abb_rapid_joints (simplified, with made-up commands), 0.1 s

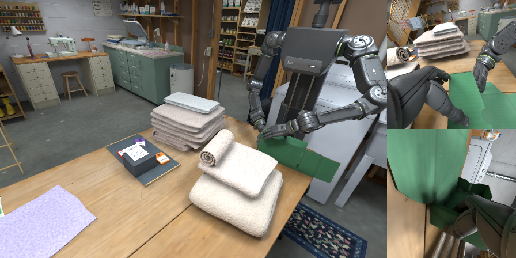R joints -1 15 -39 86 56 -16 -121, 440 6 47, 86 12 -50, -15 99 -3, 13, tips 13 26 104, 18 51 105, 4 53 105, -11 53 102, -24 51 92. L joints 50 35 -74 78 104 -56 -30, 454 70 144, -46 -18 -87, -44 90 4, 81, tips 12 10 103, 17 -87 105, 4 -90 105, -10 -90 103, -24 -88 85. Torso joints 844. Base. Camera 1342 330 654, -63 -59 -51, -70 71 3
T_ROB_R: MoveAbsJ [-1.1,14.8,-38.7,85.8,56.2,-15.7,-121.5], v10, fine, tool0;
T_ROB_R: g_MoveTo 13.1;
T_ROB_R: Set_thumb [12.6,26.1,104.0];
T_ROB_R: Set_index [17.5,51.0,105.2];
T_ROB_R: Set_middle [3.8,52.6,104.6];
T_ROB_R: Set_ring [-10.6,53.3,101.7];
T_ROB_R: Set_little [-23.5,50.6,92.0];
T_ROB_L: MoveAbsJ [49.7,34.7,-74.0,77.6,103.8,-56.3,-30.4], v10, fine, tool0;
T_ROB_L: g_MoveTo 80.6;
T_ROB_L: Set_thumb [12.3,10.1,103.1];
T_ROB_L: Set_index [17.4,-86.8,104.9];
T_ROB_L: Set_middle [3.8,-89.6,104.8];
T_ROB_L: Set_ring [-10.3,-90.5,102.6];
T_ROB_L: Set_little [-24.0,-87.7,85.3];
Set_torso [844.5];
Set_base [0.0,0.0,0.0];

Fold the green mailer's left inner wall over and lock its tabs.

T_ROB_R: MoveAbsJ [-4.9,16.8,-37.2,92.0,54.8,-19.0,-118.8], v300, fine, tool0;
T_ROB_R: g_MoveTo 36.0;
T_ROB_R: Set_thumb [12.6,12.4,104.0];
T_ROB_R: Set_index [17.5,66.3,105.2];
T_ROB_R: Set_middle [3.7,66.9,104.6];
T_ROB_R: Set_ring [-10.6,65.0,101.8];
T_ROB_R: Set_little [-23.6,65.4,92.0];
T_ROB_L: MoveAbsJ [50.1,34.0,-75.2,76.7,102.5,-56.9,-29.2], v50, fine, tool0;
T_ROB_L: g_MoveTo 70.8;
T_ROB_L: Set_thumb [12.1,10.3,103.9];
T_ROB_L: Set_index [11.4,-75.5,106.8];
T_ROB_L: Set_middle [4.1,-89.3,105.2];
